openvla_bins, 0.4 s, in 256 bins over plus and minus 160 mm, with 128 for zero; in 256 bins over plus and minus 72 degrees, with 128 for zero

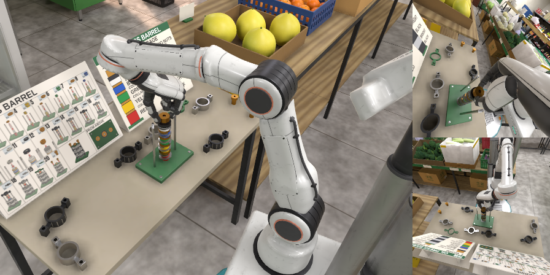R -132 -70 1185, -6 74 67, 90 -25 35, 14, tips 18 41 176, 23 89 177, 9 64 88, -14 61 80, -31 59 72. Base. Camera 959, 6 -74 -67

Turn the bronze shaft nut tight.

128 128 128 126 152 150 0 129 127 128 128 128 128 128 128 128 128 128 128 128 128 128 128 128 128
